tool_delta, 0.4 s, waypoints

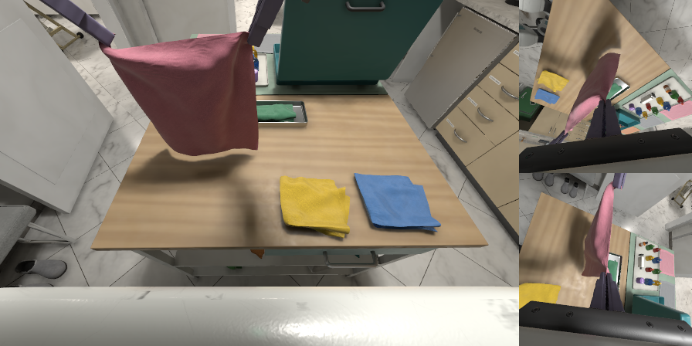R -7 143 403, -38 85 36, -1 -40 92, 2. L -282 142 402, 47 83 30, -70 14 70, 3. Base. Head 0 55. Camera 1309, 0 82 57, 100 0 0

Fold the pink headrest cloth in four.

R500500500500500500503 L500500500500500500503 B500500500
